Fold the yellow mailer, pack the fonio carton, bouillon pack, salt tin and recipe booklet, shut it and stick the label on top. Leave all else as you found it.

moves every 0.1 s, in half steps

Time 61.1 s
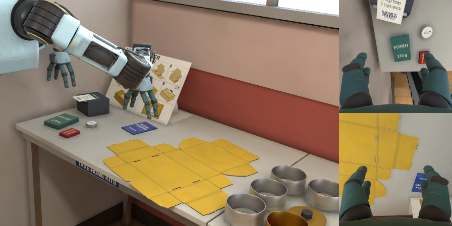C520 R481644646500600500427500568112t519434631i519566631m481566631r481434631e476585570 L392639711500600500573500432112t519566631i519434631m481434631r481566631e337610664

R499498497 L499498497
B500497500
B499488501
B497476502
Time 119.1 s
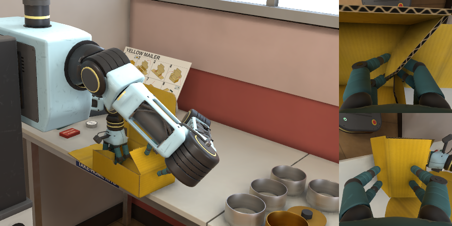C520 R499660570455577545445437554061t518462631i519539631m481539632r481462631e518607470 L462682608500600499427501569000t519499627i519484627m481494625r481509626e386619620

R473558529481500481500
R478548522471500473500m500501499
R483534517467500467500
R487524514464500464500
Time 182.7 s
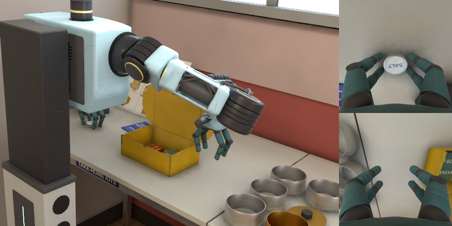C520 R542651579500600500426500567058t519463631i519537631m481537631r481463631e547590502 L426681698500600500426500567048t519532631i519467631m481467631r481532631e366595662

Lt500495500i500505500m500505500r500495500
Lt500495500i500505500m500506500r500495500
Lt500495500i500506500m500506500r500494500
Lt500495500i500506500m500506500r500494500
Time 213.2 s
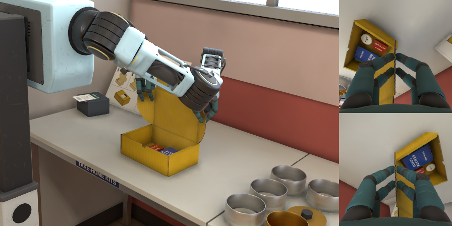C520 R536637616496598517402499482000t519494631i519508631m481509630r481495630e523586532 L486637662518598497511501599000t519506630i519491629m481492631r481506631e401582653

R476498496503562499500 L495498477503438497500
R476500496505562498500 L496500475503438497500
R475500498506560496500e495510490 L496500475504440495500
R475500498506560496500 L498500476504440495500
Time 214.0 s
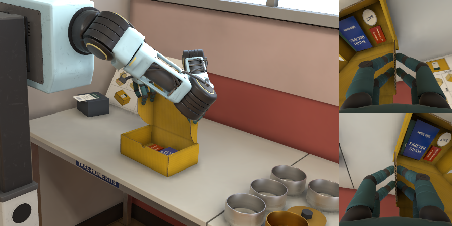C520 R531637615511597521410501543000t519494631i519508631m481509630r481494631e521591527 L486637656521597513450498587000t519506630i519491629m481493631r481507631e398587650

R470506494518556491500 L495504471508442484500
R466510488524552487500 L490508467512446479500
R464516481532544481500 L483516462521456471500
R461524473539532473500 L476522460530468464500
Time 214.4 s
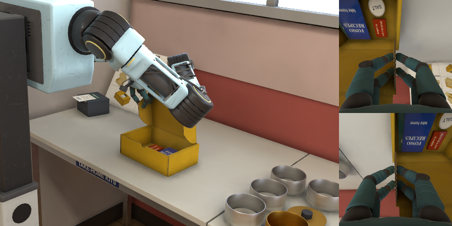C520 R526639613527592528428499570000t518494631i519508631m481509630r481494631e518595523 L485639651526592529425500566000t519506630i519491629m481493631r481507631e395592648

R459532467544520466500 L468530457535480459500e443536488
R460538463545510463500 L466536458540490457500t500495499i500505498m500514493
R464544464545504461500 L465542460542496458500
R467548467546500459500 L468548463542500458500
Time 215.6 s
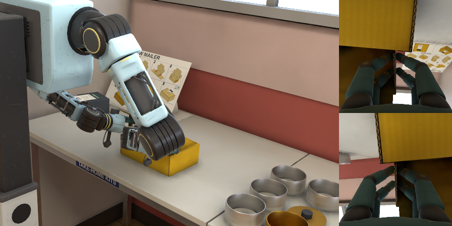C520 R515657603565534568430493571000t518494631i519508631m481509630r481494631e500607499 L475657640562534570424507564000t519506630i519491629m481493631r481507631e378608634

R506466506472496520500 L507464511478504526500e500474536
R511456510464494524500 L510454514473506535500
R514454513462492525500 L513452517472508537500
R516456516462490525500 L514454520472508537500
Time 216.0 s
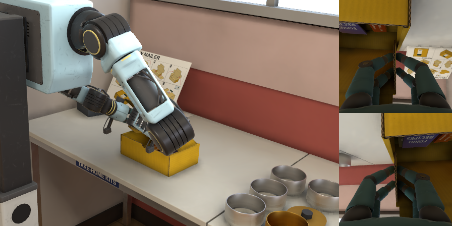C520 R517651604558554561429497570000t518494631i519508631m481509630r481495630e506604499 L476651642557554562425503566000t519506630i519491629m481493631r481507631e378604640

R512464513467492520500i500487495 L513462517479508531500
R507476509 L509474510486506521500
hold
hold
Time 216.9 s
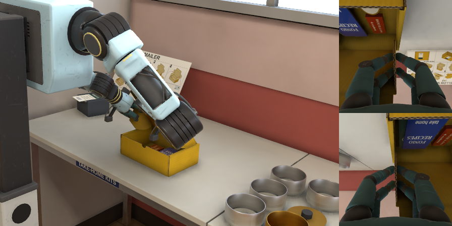C520 R519647606552566555427500568000t518494631i519508632m481509630r481494631e511601502 L477648643551565556427500568000t519506630i519491629m481493631r481507631e380600644

Rt500502499i500497499m500498499r500503499 L499496497t500499499i500502499m500504498r500497498
R494498498t500499500i500501500m500501500r500499500 L497494497t500501500i500499500m500499500r500501500
R493496495t500497500i500503500m500503500r500497500 L495494496t500503500i500496500m500497500r500503500
R490492492t500496500i500505500m500505500r500495500 L492490493t500505500i500494500m500495500r500504500
R488488487t500483499i500516499m500517500r500483499 L489486488t500518500i500483501m500482500r500517499
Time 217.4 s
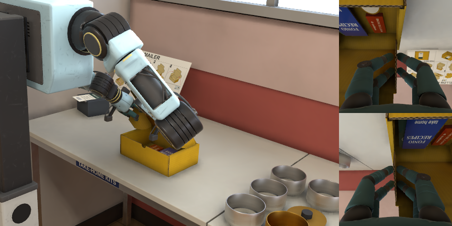C520 R518647605552565556427500568005t518490632i519510632m481512630r481491631e511600502 L477647643552565556427500568007t519511631i519488630m481491631r481511631e380600644

R480476478t500474499i500524500m500525501r500474500e508488488 L480476478t500523499i500479501m500478500r500521499
R471464469t500477499m500519501r500479500 L470464470t500520500i500485501
R463452462t500489499 L461454461t500509500r500509500
R456450457499498497500t500498500 L454452461496500501500t500501500
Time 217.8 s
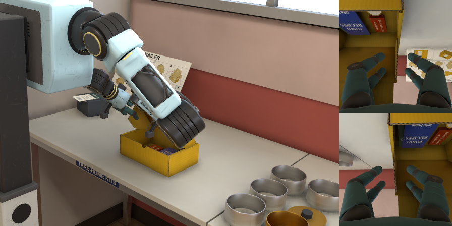C520 R514642601552565556427500568051t518465631i519532632m481533631r481468631e512598499 L473642639552565556427500568047t519533631i519470631m481470631r481530631e378600645

R450454461491490482500 L441478486478506503500t500498500
R445462470481480464500 L430506520458510506500
R441470480474474448500 L420532546442516509500
R437472486471470443500 L423540558433518510500
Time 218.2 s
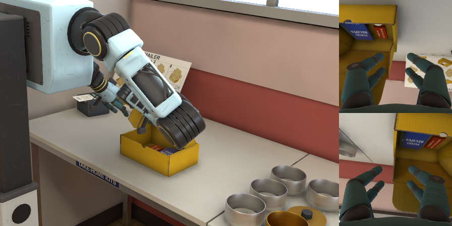C520 R506635595556561556422516561052t518466631i519534632m481534631r481466631e511599498 L463641639552575541430510570046t519531631i519469631m481469631r481531631e366594649

R436474488470470441500 L440542555428518511500
R438474489470470441500 L466540549428518511500
R439476493470470441500 L498540542429516509500
R440476502469470443500 L525540536429516509500
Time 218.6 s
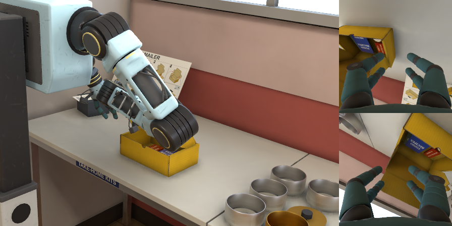C520 R496631594565551556425551542052t518466631i519534632m481534631r481466631e508603503 L456649646548588504436532569045t519531631i519469631m481469631r481531631e356583653

R440476519471470443500 L548544534430516507500
R439478534471470443500 L559546525432516506500
R437478552470468441500 L558554510448512503500
R435480564470468441500 L547558493466508501500
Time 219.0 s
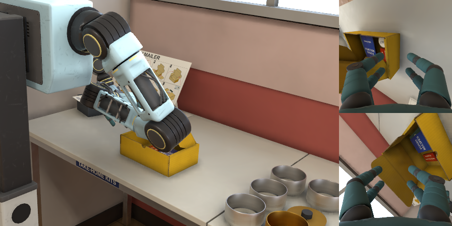C520 R487627599570539561440578519052t518466631i519534632m481534631r481466631e504608513 L464657650543584467439554558045t519531631i519469631m481469631r481531631e368587654

R436478573470468441500e464522585 L528546486
R435478577471468443500e462516580 L512528489
R434478579469468443500
R438480576472470446500
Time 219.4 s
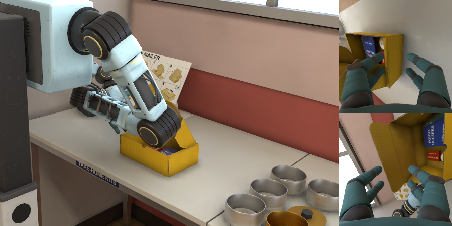C520 R477623611569526567468595496052t518466631i519534632m481534631r481466631e498611527 L467663648543582461440558556045t519531631i519469631m481469631r481531631e375591652

R456486554480478459500
R477492530489486477500
hold
hold
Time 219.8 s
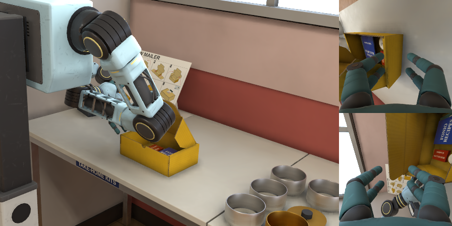C520 R471622619567520572486598485052t518466631i519534632m481534631r481466631e496611534 L467664649543582461440558556045t519531631i519469631m481469631r481531631e375591652

hold
hold
hold
L501498498
R501500496 L503498499
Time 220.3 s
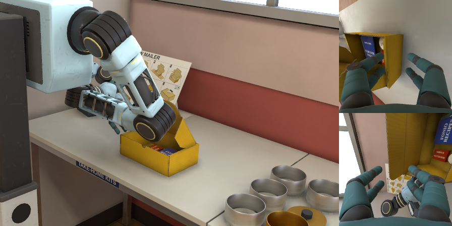C520 R471622619566520572486598485052t518466631i519534632m481534631r481466631e496611534 L467664648543582461440558556045t519531631i519469631m481469631r481531631e375591652

hold
R501500496
R501500496
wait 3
R514498513497500503500t500505500i500495500m500495500r500505500 L497508497
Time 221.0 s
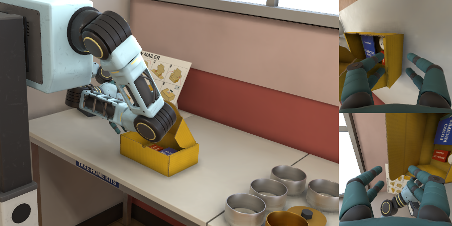C520 R471622618566520572486598485052t518466631i519534632m481534631r481466631e496611533 L468663649543582461440558556045t519531631i519469631m481469631r481531631e375591652

R528498529494498506500 L496518494500498500500
R537502540494498506500t500505500i500495500m500495500r500505500 L496524494
R537506538t500505500i500494500m500495500r500505500 L497524497
R534510535t500505500i500494500m500494500r500505500 L498520499
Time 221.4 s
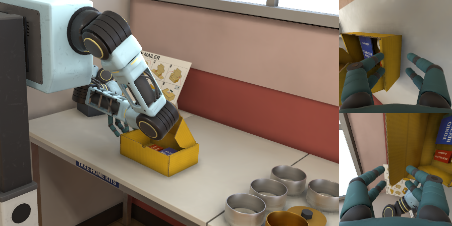C520 R476622624565524572484597482041t518471631i519529632m481529631r481472631e498609535 L467667648543582461440558555046t519531631i519469631m481468631r481531631e375592651

R530508530t500505500i500494500m500494500r500505500 L499518497
R522506521t500505500i500494500m500494500r500505500 L499516497
Rt500505500i500494500m500494500r500505500 L499514496501500503500m500502500
R507502505t500505500i500494500m500494500r500505500 Li500504501m500504500
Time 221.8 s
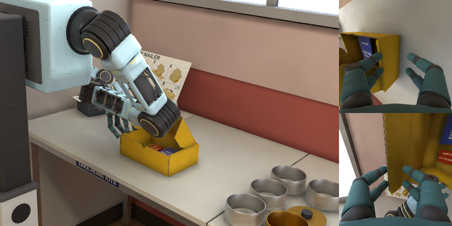C520 R480624628565525572484597482028t518478631i519522632m481522631r481477631e499608536 L467668649544581461440559554049t519531631i519465631m481465631r481531631e375593650

Rt500505500i500494500m500494500r500505500 Li500505501m500506500
Rt500505500i500494500m500494500r500505500 Li500506501
Rt500505500i500494500m500494500r500505500 Li500507500m500507500
Rt500505500i500494500m500494500r500505500 Lm500508500
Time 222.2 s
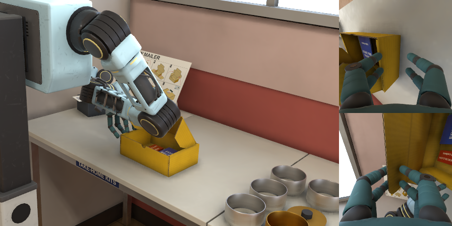C520 R480624629565525572484597482015t518484631i519515632m481515631r481483631e499608536 L467668649544581460441559554049t519531631i519465631m481465631r481531631e375593650

Rt500505500i500494500m500494500r500505500 Li500508500m500508500
Rt500505500i500494500m500494500r500505500 Li500508500m500509500
Rt500499500i500493500m500494500r500505500 Li500509501m500509500
R501500498t500504498i500492497m500493497r500506498 Lm500509500
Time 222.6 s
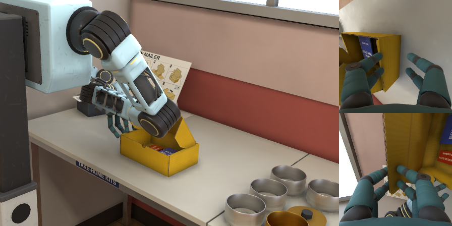C520 R480624628565525572484597482007t518487632i519510633m481510632r481487632e499608536 L467668648544580460441559554048t519531631i519466631m481466631r481531631e375593650

Rt500513494i500480489m500481490r500518491 Li500509500m500510499
Rt500521489i500470480m500471481r500530482 Li500510499m500510499
Rt500522488i500468477m500470479r500531480
Rt500520489i500469478r500529481 Li500510499m500510499
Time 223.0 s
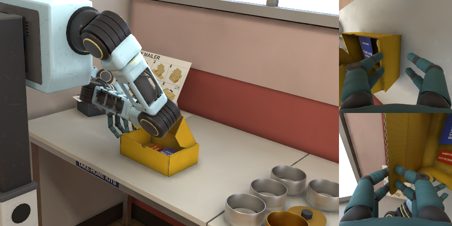C520 R480624628565525572483597481000t518491629i519507631m481506630r481491630e499608536 L467667648544580460441560554048t519531631i519467631m481467631r481531631e375593650

Rt500519490i500470479 Li500510499m500510499
Rm500472481
R496506492512500489500 Li500511499m500511499
R490516486522500480500
R484528480531500473500
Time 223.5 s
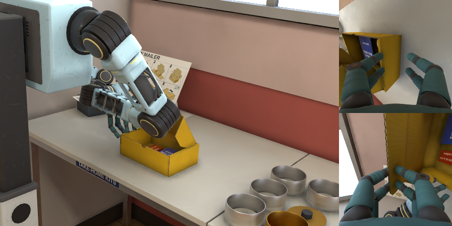C520 R480625628566520573487598485000t518491629i519507630m481506630r481491630e499609535 L467667648544580460441560554047t519531631i519467631m481468631r481531631e375593650

R483534477534500470500 Li500511499m500511499
R484540480531500471500 Li500511499
R485544482528500474500 Lm500511499
R490546486524500479500 Li500511499
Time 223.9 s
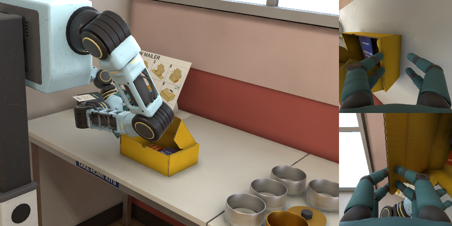C520 R477629625567499574500600500000t518491629i519506630m481506630r481491630e494611535 L467667648544580460441560554047t519531631i519468631m481468631r481531631e375593650

R496548492519500483500 Li500511499
R503550499513500486500 Li500511499
R509550505510500491500
R515550512i500473481m500474483 Li500511499
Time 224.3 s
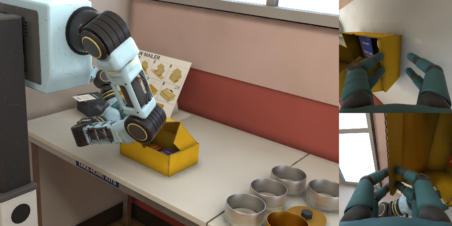C520 R475636623566485573510599511000t518491629i519505629m481505629r481491630e489613536 L467667648544580461441559554046t519531631i519469631m481469631r481531631e376593650

R519548517
R524546523
R527540526
R522530521t500516492i500472480m500472481r500525484 Lm500510498
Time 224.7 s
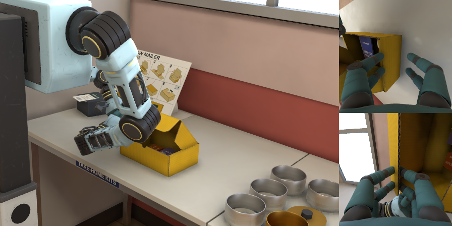C520 R477644626566481573512598514000t518493628i519506630m481506630r481494628e486614539 L467667648544580460441559554046t519531631i519469631m481469631r481531631e376593650

hold
R504500501i500470478m500470479r500524486
R494488492e514498496
R490474486 Le505496504
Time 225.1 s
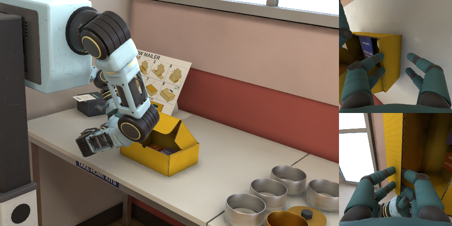C520 R478644626566481573512598514000t518494627i519506631m481507630r481494627e486613539 L467667648544580460441559554046t519531631i519469631m481469631r481531631e376593650

R489466483494500504500
R490460486494500506500 Lm500510499
R493460489491502507500
R496470492
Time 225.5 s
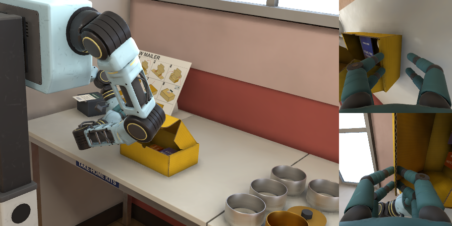C520 R476639624566486574509599510000t518493628i519506630m481506630r481493628e490613537 L467667648544580460441560554046t519531631i519469631m481469631r481531631e376592651

hold
hold
hold
R501498498 Lm500509499
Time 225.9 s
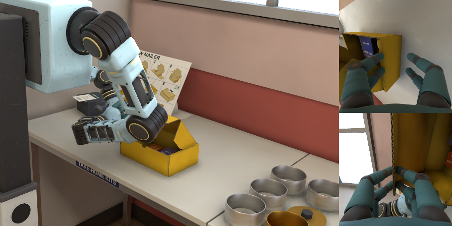C520 R476637624567488573508599509000t518492629i519505630m481505630r481492629e491613536 L467667648544580460441560554046t519531631i519469631m481469631r481531631e376592651

hold
Rt500509496i500482490m500483490r500515492
Rt500501499i500498499m500498499r500501499
R499500496t500498500i500502500m500502500r500498500
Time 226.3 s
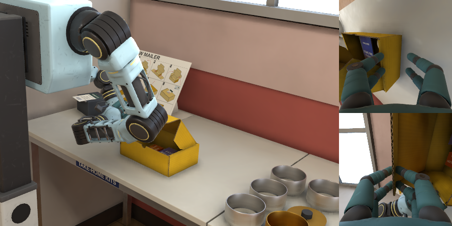C520 R476636624567488573508599509000t518492629i519506630m481506630r481491629e491613536 L467667648544580460441560554046t519531631i519469631m481469631r481531631e376592651

R498502495t500496500i500504500m500504500r500497500
R494502492t500491500i500512500m500512500r500491500
R490502486t500477501i500525500m500525500r500475501
R481496476496500505500t500481502i500522501m500522501r500478501
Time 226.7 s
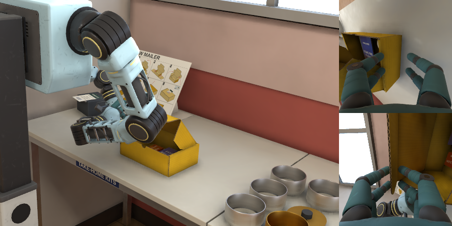C520 R475637623567488573508599509021t518480630i519518631m481517630r481481630e490613536 L467667648544580460441560554046t519531631i519469631m481469631r481531631e376592651

R470480466484500516500r500486501 Lm500509500
R465460460471500528500
R471442467459500539500e524496473
R484430480450500546500e522494485
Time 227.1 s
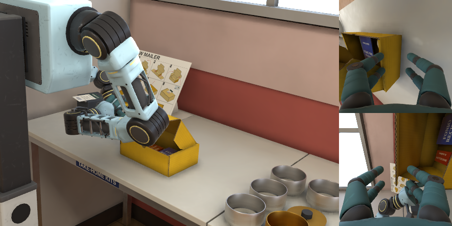C520 R470632617568506574496600496047t518468631i519532631m481532631r481468631e492613532 L467667648545580460441560554046t519531631i519469631m481469631r481531631e376592651

R498424495447500549500e516492502
R507426509444500550500 Lm500509499
R519434519446500551500
R526446528446498551500
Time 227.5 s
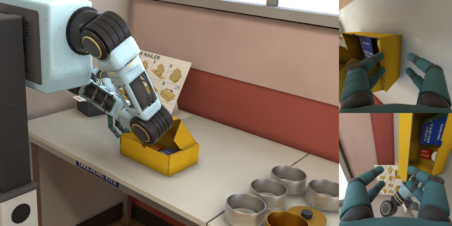C520 R470621617561546565469589466048t518468631i519532631m481532631r481467631e494612533 L467667648545580460441560554046t519531631i519469631m481469631r481531631e376592651

R534456535446498551500
R530466534453498545500
R520478522469498529500
Li500511498
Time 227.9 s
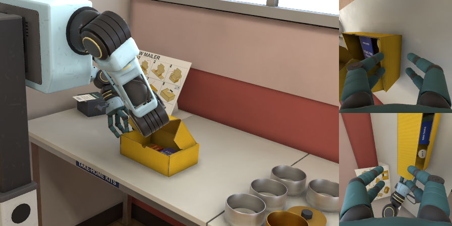C520 R475616622545575549450566445048t518468631i519532631m481532631r481467631e491610542 L467667648545580460441560554046t519531631i519469631m481469631r481531631e376592651

hold
hold
hold
R502502501
Lm500508499
